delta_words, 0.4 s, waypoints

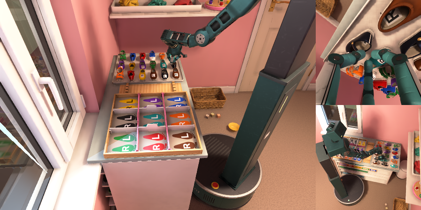R 98 689 1297, -10 94 33, -96 0 -29, 14, tips 0 -15 152, 13 8 152, -13 8 152. Base. Camera 758, 0 65 76, 100 1 0

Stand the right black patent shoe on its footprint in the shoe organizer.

R right 1 down 25 tipaway 0 close 3t500503500i498499500m502499500 B500500500
